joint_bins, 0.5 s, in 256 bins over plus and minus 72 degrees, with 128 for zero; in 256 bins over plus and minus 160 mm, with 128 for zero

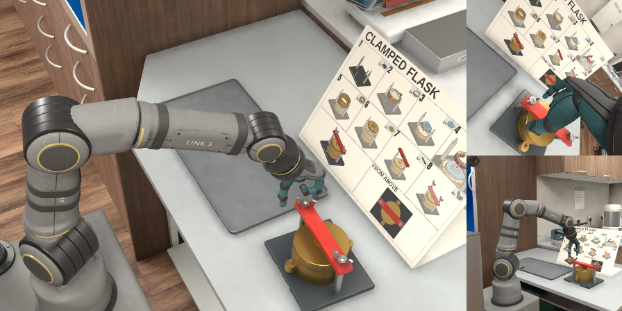R joints 59 4 46 109 3 38 -10, 483 -82 151, -11 2 -99, 99 -10 -11, 35, tips 13 7 105, 13 73 105, 5 36 63. Torso joints 530. Base. Camera 27 -698 1038, 32 62 -72, 89 -46 0

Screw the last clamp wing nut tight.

129 134 130 132 136 114 110 35 128 134 128 128 122 128 128 129 128 128 128 128 128
